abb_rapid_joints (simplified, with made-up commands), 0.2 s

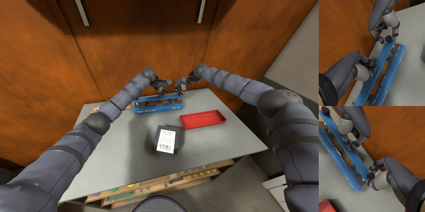R joints 90 28 -94 60 93 -50 -3, 720 -139 117, 0 0 -100, 82 57 0, 19, tips 15 30 124, 24 62 125, 7 67 125, -9 40 66, -21 39 59. L joints 68 5 -50 62 40 -73 17, 700 -9 115, 1 -1 -100, -90 43 -1, 0, tips 15 -45 121, 25 -49 125, 4 -47 124, -10 -44 54, -23 -43 49. Torso joints 631. Base. Head 0 43. Camera 132 0 548, 73 0 -68, 0 -100 0
T_ROB_R: MoveAbsJ [89.8,27.7,-93.6,60.3,93.2,-49.6,-2.7], v10, fine, tool0;
T_ROB_R: g_MoveTo 19.4;
T_ROB_R: Set_thumb [15.2,29.7,124.2];
T_ROB_R: Set_index [24.1,61.7,125.4];
T_ROB_R: Set_middle [6.6,66.6,125.3];
T_ROB_R: Set_ring [-9.4,39.9,66.1];
T_ROB_R: Set_little [-21.0,38.7,59.3];
T_ROB_L: MoveAbsJ [67.9,5.1,-50.2,62.3,40.2,-72.9,16.7], v10, fine, tool0;
T_ROB_L: g_MoveTo 0.0;
T_ROB_L: Set_thumb [15.0,-44.6,121.4];
T_ROB_L: Set_index [24.8,-49.1,125.2];
T_ROB_L: Set_middle [4.3,-47.4,123.9];
T_ROB_L: Set_ring [-10.1,-43.8,53.7];
T_ROB_L: Set_little [-22.6,-43.3,48.8];
Set_torso [631.2];
Set_base [0.0,0.0,0.0];
Set_head [0.0,43.0];

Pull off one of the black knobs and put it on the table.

T_ROB_R: MoveAbsJ [89.7,27.5,-93.5,59.9,93.4,-49.7,-3.0], v10, fine, tool0;
T_ROB_R: g_MoveTo 6.2;
T_ROB_R: Set_thumb [16.2,40.7,121.2];
T_ROB_R: Set_index [23.1,54.7,123.4];
T_ROB_R: Set_middle [5.6,59.6,123.3];
T_ROB_R: Set_ring [-10.4,40.9,64.1];
T_ROB_R: Set_little [-21.0,39.7,58.3];
T_ROB_L: MoveAbsJ [67.7,4.9,-50.4,61.7,40.2,-72.7,16.5], v20, fine, tool0;
T_ROB_L: Set_thumb [14.2,-42.6,122.0];
T_ROB_L: Set_index [24.8,-50.4,125.7];
T_ROB_L: Set_middle [4.7,-50.1,124.8];
T_ROB_L: Set_ring [-10.1,-41.8,57.7];
T_ROB_L: Set_little [-21.5,-41.5,52.0];
Set_head [0.1,43.0];
